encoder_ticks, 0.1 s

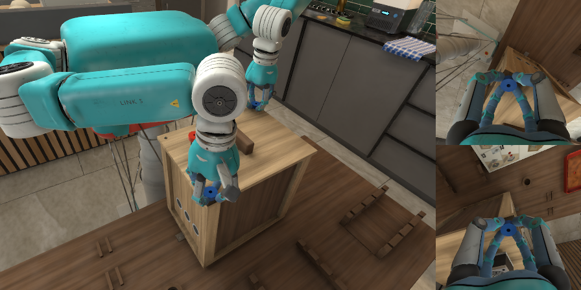R joints 102 28 -69 63 98 -101 -151, 536 -63 285, 0 -1 -100, -88 -47 0, 22, tips 0 -18 123, 18 0 123, 0 18 123, -18 0 122. L joints 139 70 -115 129 -55 68 143, 329 207 283, 0 0 -100, 25 97 0, 21, tips 0 18 122, 18 0 122, 0 -17 123, -17 0 122. Torso joints 377. Base. Camera 769 -221 650, -61 43 -66, 52 85 7
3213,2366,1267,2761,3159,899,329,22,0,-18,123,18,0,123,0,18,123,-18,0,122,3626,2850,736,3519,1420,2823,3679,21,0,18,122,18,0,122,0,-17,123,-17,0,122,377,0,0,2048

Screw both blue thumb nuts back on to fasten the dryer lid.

3225,2369,1248,2761,3175,905,636,5,0,-4,116,-1,0,113,0,-1,113,0,0,112,3593,2862,786,3518,1412,2852,3387,5,0,8,117,2,0,114,0,-2,115,-2,0,114,375,0,0,2048
